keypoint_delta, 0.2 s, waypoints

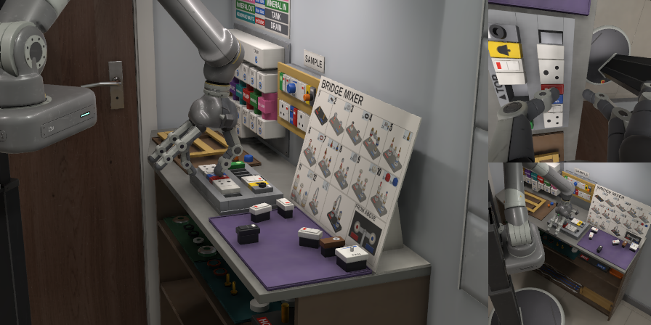R -90 558 1733, -14 99 -5, -93 -15 -33, 42, tips 0 -31 173, 30 124 158, 0 35 178, -30 123 158. Base. Camera 633, 0 30 95, 100 0 0

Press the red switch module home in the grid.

R498520500501502500484495494t500490504i500500500m500500500r500500500 B500500500
